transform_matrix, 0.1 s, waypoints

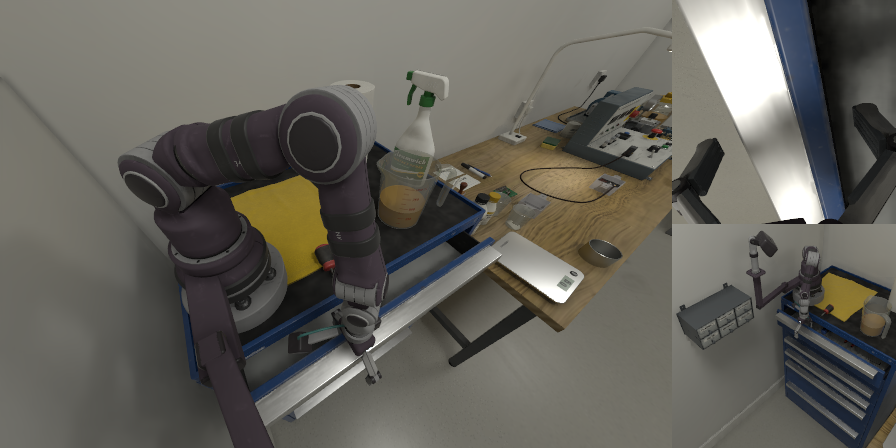R 129 -186 68, 0 0 -100, 0 100 0, 92. Camera 42 -271 511, 36 59 -72, 85 -52 0
matrix: -1.000 0.000 -0.002 0.129 0.000 1.000 0.003 -0.186 0.002 0.003 -1.000 0.068; gripper: 0.092

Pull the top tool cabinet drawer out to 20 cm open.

matrix: -1.000 0.000 0.000 0.129 0.000 1.000 0.000 -0.186 0.000 0.000 -1.000 0.058
